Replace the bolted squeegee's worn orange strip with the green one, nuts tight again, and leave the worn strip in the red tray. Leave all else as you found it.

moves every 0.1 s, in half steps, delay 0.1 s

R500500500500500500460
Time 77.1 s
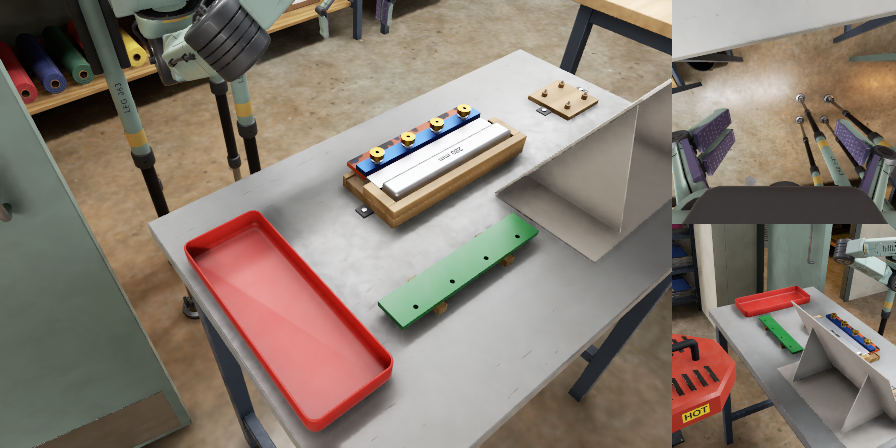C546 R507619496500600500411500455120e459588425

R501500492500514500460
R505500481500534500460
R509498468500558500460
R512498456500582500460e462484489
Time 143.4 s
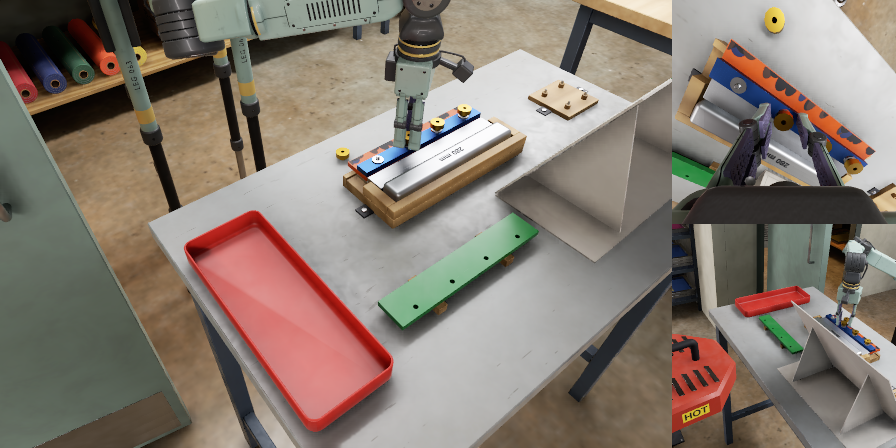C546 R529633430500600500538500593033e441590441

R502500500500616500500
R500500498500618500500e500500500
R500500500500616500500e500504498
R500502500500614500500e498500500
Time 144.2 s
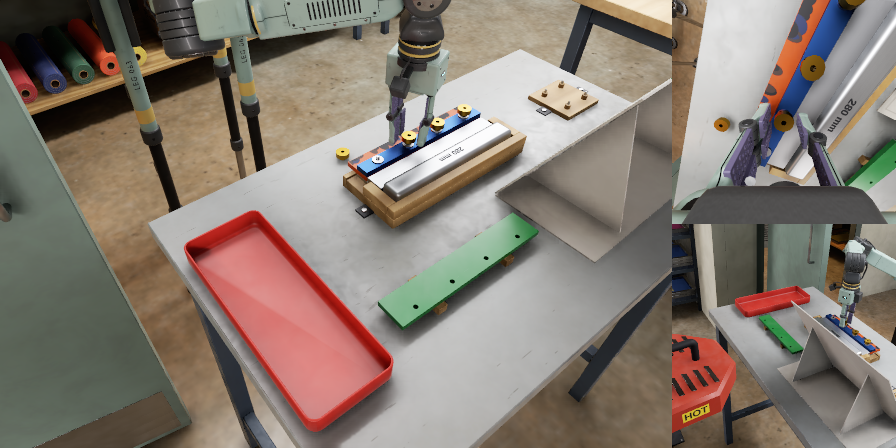C546 R529633430500600500583500445033e442590442

R500502500500616500500
R500500500500608500500
R500498500500566500500
R500500498500526500500
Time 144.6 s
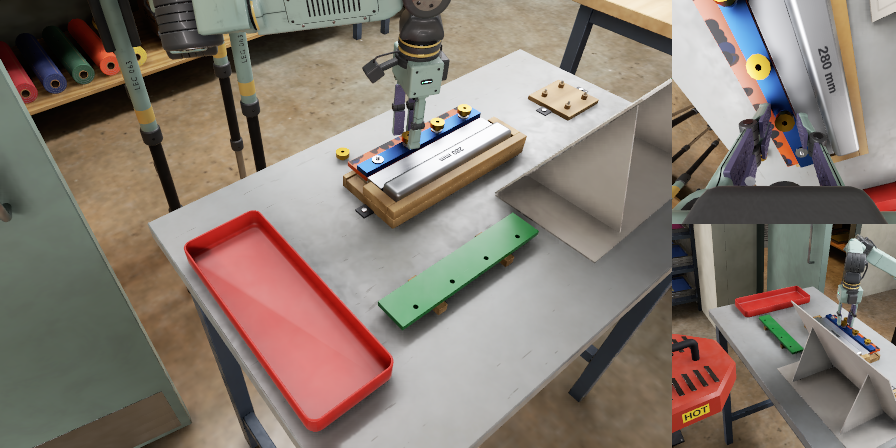C546 R529633430500600500518500402033e441588442

hold
hold
R500500500500498500482
hold
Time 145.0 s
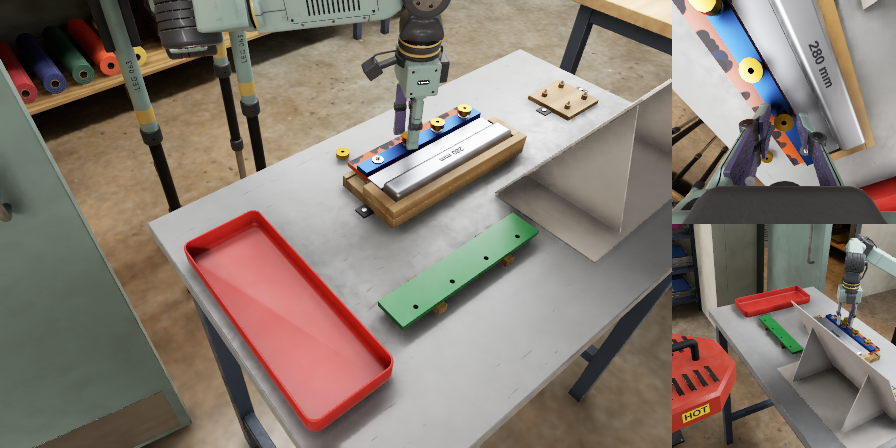C546 R529633430500600500513500401033e441587443

hold
hold
hold
hold
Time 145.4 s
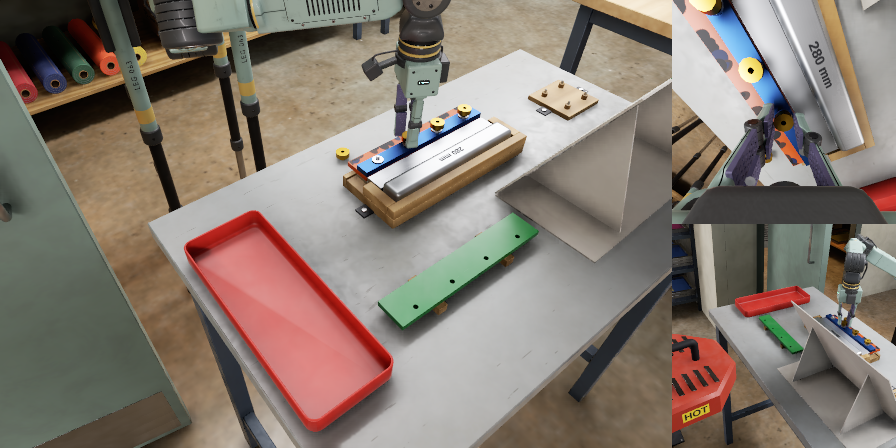C546 R529633430500600500514500401024e441587443

hold
hold
R500500502500496500500
R500500502500478500500
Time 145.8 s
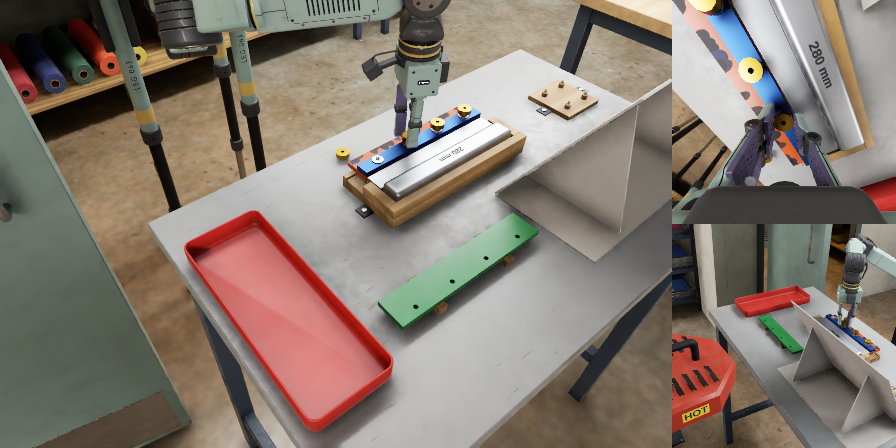C546 R529633430500600500514500401023e441587443

R500500500500452500500
R500500500500420500500
R500500500500394500500
R500500500500384500500
